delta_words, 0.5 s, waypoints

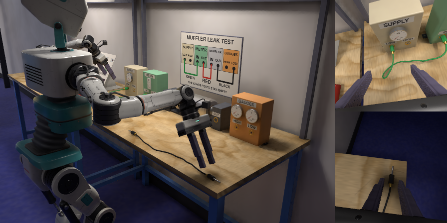R 141 529 950, 32 86 -39, -78 0 -63, 36. L -370 418 1884, 35 84 41, 65 10 -76, 100. Base. Camera 585, 0 33 94, 100 0 0

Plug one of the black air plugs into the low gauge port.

R right 9 down 39 near 13 close 6 L right 0 cw 1 B499500500
